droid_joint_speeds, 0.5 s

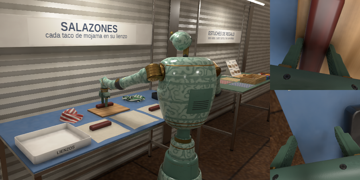R joints 32 39 -31 122 161 163 44, 374 -241 100, -1 0 -100, 92 39 -1, 72. L joints 63 31 -35 35 78 -105 -45, 580 448 37, 1 0 -100, -94 -34 -1, 45. Torso joints 402. Base. Camera -1288 900 643, 90 -36 -24, -36 -93 2

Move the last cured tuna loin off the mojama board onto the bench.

[0.00, 0.00, 0.00, 0.00, 0.00, 0.00, 0.00, 0.35, -0.11, 0.12, 0.07, 0.41, 0.18, -0.31, 0.32, 0.63, 0.000, 0.000, 0.000, 0.000]
